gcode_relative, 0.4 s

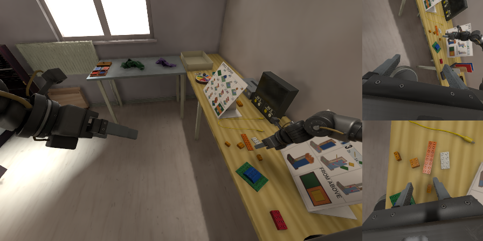R 512 -510 107, 43 12 -90, 27 -96 0, 52. L 382 98 450, 30 -60 -74, -51 -76 41, 110. Base. Camera 132 -15 698, 73 -13 -67, -18 -98 0

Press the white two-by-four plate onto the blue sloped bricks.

T1 G91 G1 X61.9 Y-54.0 Z-18.9 A0.2 B0.0 C-5.7 S52.1
